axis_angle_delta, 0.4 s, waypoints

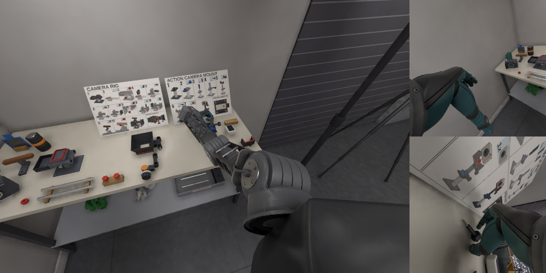R 185 -875 868, -61 5 -79, -27 -95 15, 26, tips 14 19 125, 15 76 125, 6 43 74, -10 40 66. L 632 81 1276, 13 -15 -98, -99 5 -14, 96, tips 15 12 123, 21 -106 124, 4 -106 125, -13 -107 122. Base. Head -86 46. Camera 166 -80 1570, 5 -69 -72, -100 -7 0

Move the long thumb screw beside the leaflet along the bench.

right position: -0.1 0.0 0.1; rotation: -0.58 0.72 0.37 0.1; gripper: 1.5; thumb: 0.2 0.9 0.0; index: 0.0 -0.8 0.0; middle: 0.0 0.0 -0.1; ring: 0.0 0.0 -0.1
left position: 0.0 0.0 0.0
base: 0.0 0.0 0.0
head: 0.2 0.0
